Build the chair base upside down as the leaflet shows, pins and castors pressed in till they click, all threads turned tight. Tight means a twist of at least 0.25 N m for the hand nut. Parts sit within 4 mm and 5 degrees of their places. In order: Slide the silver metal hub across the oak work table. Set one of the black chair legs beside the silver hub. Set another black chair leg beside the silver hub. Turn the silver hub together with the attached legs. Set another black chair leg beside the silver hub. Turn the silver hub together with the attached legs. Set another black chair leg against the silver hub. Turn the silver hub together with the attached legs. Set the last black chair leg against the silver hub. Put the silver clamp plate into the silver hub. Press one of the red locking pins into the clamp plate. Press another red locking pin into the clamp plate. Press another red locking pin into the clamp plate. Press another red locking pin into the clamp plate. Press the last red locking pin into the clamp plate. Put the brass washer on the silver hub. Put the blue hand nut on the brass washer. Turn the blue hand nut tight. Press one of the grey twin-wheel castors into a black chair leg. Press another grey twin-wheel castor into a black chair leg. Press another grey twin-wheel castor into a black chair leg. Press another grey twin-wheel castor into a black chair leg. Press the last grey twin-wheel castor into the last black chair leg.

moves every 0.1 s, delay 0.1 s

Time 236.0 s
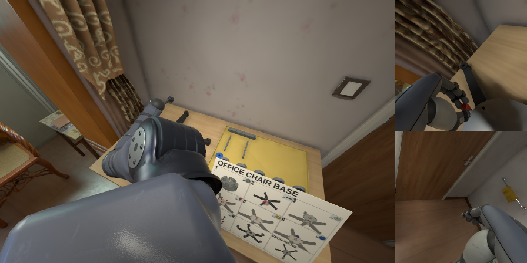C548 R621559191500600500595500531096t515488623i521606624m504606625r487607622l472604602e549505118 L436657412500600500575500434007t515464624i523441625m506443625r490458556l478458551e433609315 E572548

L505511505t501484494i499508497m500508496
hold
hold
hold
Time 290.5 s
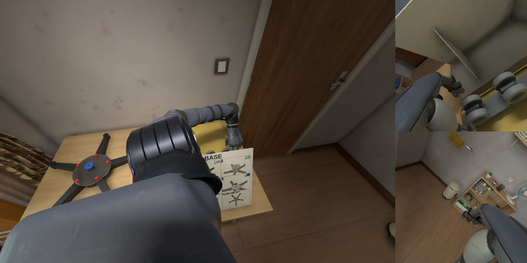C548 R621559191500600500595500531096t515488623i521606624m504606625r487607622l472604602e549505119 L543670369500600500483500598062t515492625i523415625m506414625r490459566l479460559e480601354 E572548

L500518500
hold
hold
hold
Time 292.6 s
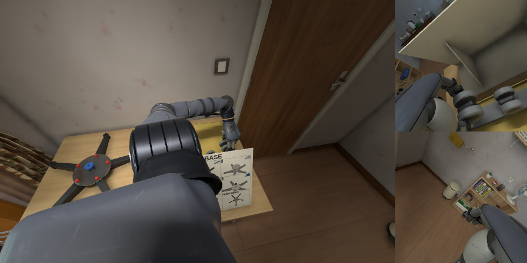C548 R621559191500600500595500531096t515488623i521606624m504606625r487607622l472604602e549505119 L534654368500600501464499593040t515482624i523427625m506427625r490459559l479459554e458592355 E572548

L452493498500478498500t504462487i498520494m499519493l500499498e447512462
L446497499500475498500i498520495m500519494r499499499
L440498500500473498500t504463488r499499499l500499499
L437498501500472498500
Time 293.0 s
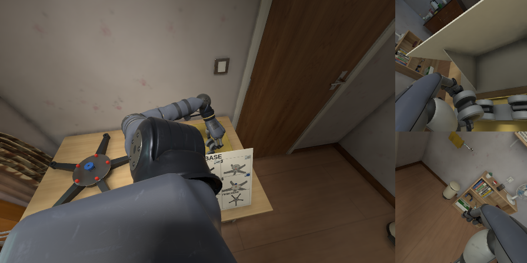C548 R621559191500600500595500531096t515488623i521606624m504606625r487607622l472604602e549505119 L513651368504600501435502576040t515482624i523427625m506427625r490458557l478458552e436596336 E572548

L437498502499472498500t504464488m499519493r500499499
L438497504499473498500t504465489i499519495m499518494e473507446
L439497506498474499500t503466490i499518495m499517494e483510450
L440497506498475500500t503467490e492512457
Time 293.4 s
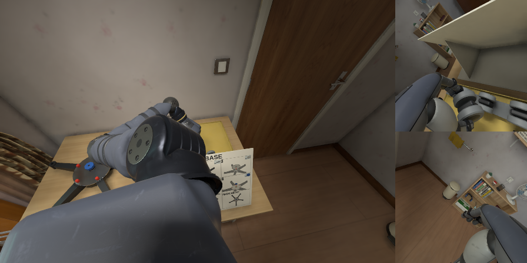C548 R621559191500600500595500531096t515488623i521606624m504606625r487607622l472604602e549505119 L490649369507600502412505548040t515482624i524427626m506427626r490457556l478458551e425598318 E572548

L439498506497476501500i498517495e496509465
L439499506497478501500t503468491i498517496m499516495e496504473
L440500506497479502500e500505480
L440501506497480502500t503466490m499517494e499502486
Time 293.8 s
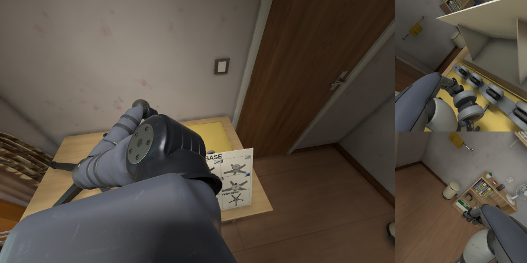C548 R621559191500600500595500531096t515488623i521606624m504606625r487607622l472604602e549505119 L463648372506600501401506514040t515482624i524427625m506427626r490457556l478458551e421601302 E572548

L440502505497481503500
L440504505498483503500
L441510504498485503500
L444516504498486503500i498518495
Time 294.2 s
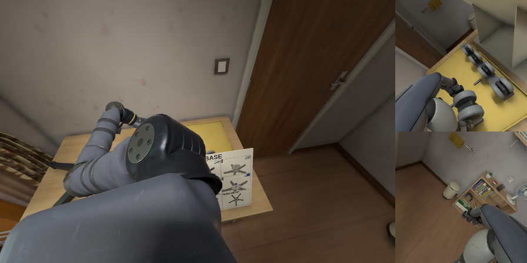C548 R621559191500600500595500531096t515488623i521606624m504606625r487607622l472604602e549505119 L437649374503600498401503485040t515482624i524427626m506427626r490457556l478458551e419600297 E572548

L455526503499488502500
L469534502500490501500
L484535502500495501500
L495529502
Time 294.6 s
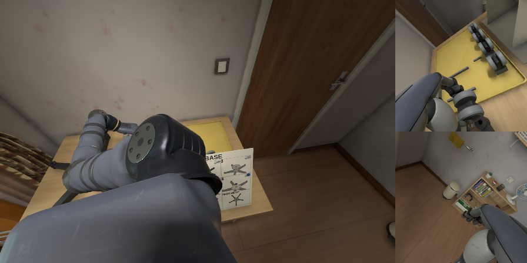C548 R621559191500600500595500531096t515488623i521606624m504606625r487607622l472604602e549505119 L417659375502600497406501467040t515482624i524427625m506427626r490457556l478458551e420599300 E572548

L500516501500500501500t503465489i497519495m500518494
L501505500
hold
hold
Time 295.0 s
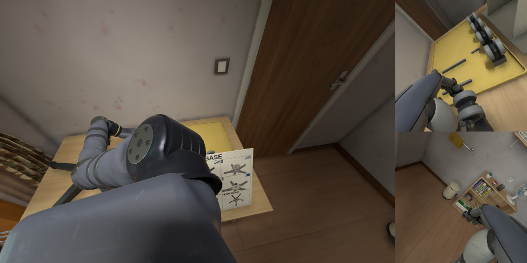C548 R621559191500600500595500531096t515488623i521606624m504606625r487607622l472604602e549505119 L416667375501600497406500466040t515482624i523427625m507427626r490457556l478458551e421601302 E572548

L502500501499500501500
L503502501498500502500
L503503501
L501504500
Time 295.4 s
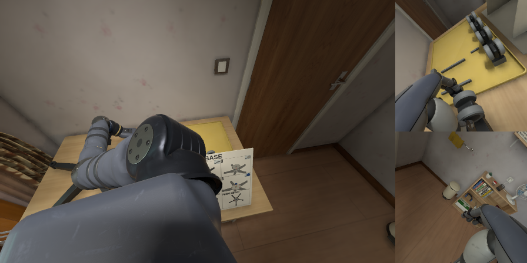C548 R621559191500600500595500531096t515488623i521606624m504606625r487607622l472604602e549505119 L416667375500600496406498466040t515482624i523427625m507427626r490457556l478458551e422601303 E572548

L500504500
L500505500
L500504500
hold
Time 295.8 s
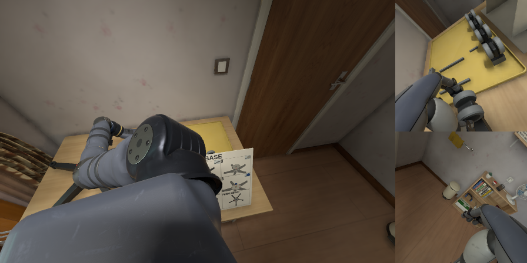C548 R621559191500600500595500531096t515488623i521606624m504606625r487607622l472604602e549505119 L416670375499600495406498466040t515482624i523427625m507427626r490457556l478458551e422602304 E572548

hold
hold
L501502498
L502505496500501500500
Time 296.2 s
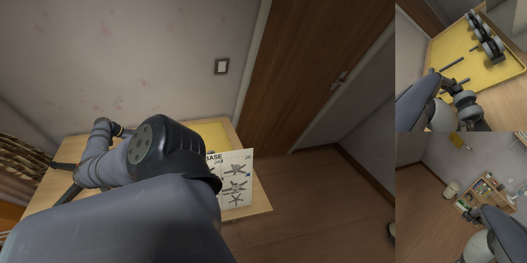C548 R621559191500600500595500531096t515488623i521606624m504606625r487607622l472604602e549505119 L416670375499600495406498466040t515482624i523427625m507427626r490457556l478458551e422602304 E572548

L502506496
L501507498
L500510499
L500513500
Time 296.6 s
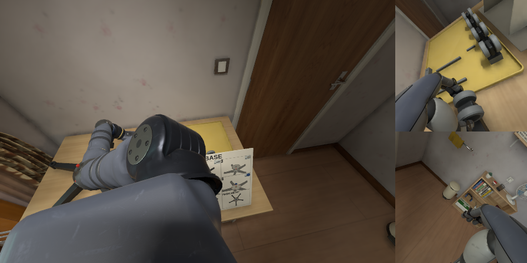C548 R621559191500600500595500531096t515488623i521606624m504606625r487607622l472604602e549505119 L417673374499600495406498466040t515482624i523427625m507427626r490457556l478458551e423603303 E572548

L500514499
L500518499t503463488m499518493
L499517500t504459485i498521494m499520492
Lt504457485m499520493
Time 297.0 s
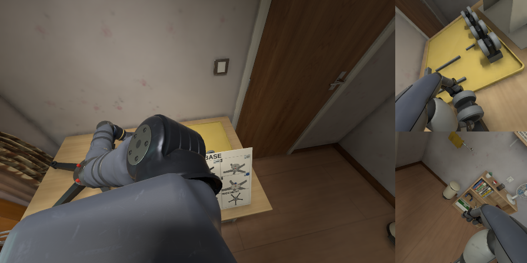C547 R621560191500600501595500531096t515488623i521606624m504606625r487607622l472604602e548505120 L417674376499600496406498467040t515484624i523429625m506429624r490457556l478458551e423604307 E572548

L498510499
L499504499
L499500499
L499497499
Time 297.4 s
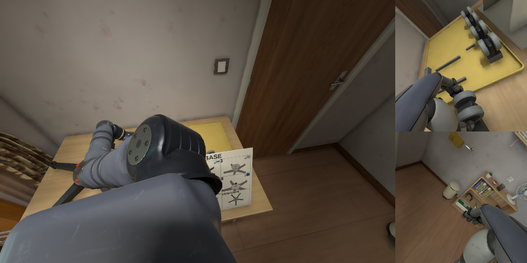C548 R621559191500600500595500531096t515488623i521606624m504606625r487607622l472604602e549505119 L417674374499600495406498467040t515483624i523428625m506428625r490457556l478458551e423603304 E572548

L499496499
hold
hold
Lt504460486
Lt503469492i499515496m499515495
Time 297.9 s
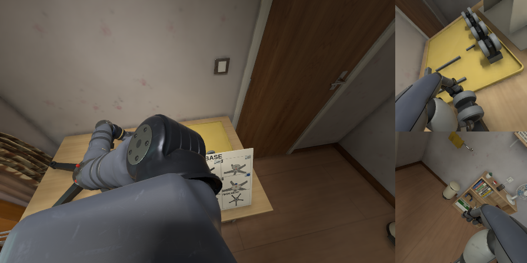C548 R621559191500600500595500531096t515488623i521606624m504606625r487607622l472604602e549505118 L417673374500600495406498466040t515483624i523428625m506428625r490457556l478458551e423603303 E572548

Lt501489499i500505499m500505499
Lt500501500i500499500m500499500
Lt500502500i500498500m500498500
Lt500502500i500497500m500497500
Lt500503500i500496500m500496500
Lt500509499i500488500m500489499r500502504l501502502
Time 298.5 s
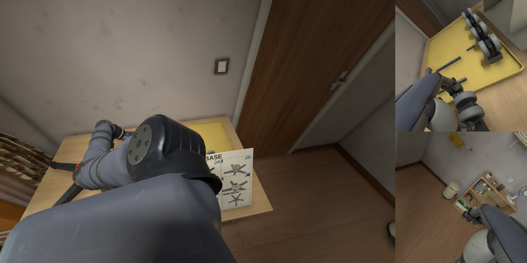C548 R621559191500600500595500531096t515488623i521606624m504606625r487607622l472604602e549505119 L417673374499600495406498466046t515486624i523425625m506425626r490457556l478458551e423603303 E572548

Lt500507500i500491500m500491500r500501504l500501502
Lt500504500r500502507l501502505
Ll500501504
L500498500t500499500r500500504l500501502
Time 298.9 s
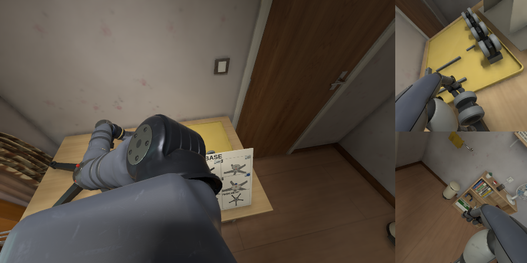C548 R621559191500600500595500531096t515488623i521606624m504606625r487607622l472604602e549505119 L417673374499600495406498466063t515493624i523415625m506415625r490459560l478460554e423603303 E572548

L501484500r500500502l500500502
L505469500500501500500r500500502
L524468498501509500500
L546476495501519500500r500500502l500500502
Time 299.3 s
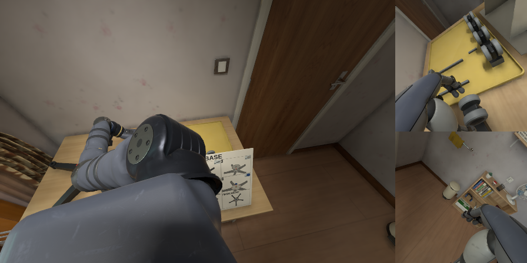C548 R621559191500600500595500531096t515488623i521606624m504606625r487607622l472604602e549505119 L418666374499600495406498467062t514493624i523415625m506415626r490459564l478461557e421601301 E572548

L560487495500526499500r500500501
L564494496500528499500
L564497496501530499500
L562497495501531499500
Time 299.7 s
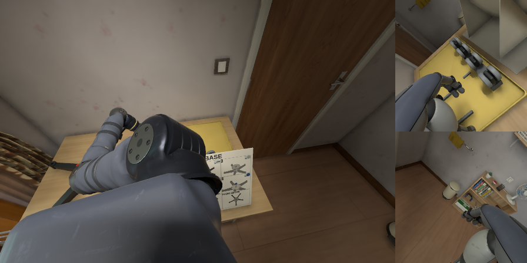C548 R621559191500600500595500531096t515488623i521606624m504606625r487607622l472604602e549505119 L440659372498600497400498500062t514492624i523415625m506415626r490460566l478461559e422602300 E572548

L560498495501532499500
L559497495501532499500
L558497495500531499500
L558497495500531499500
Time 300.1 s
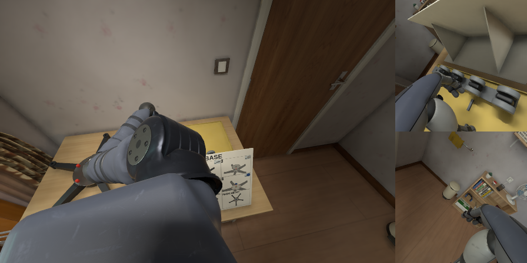C548 R621559191500600500595500531096t515488623i521606624m504606625r487607622l472604602e549505119 L466658370498600500411498545062t514492624i523415625m506415626r490460566l478461559e426604310 E572548

L559497496500531499500
L560497496499531499500e524493547
L561497495499531499500e529488552
L561498495499529499500e537490549
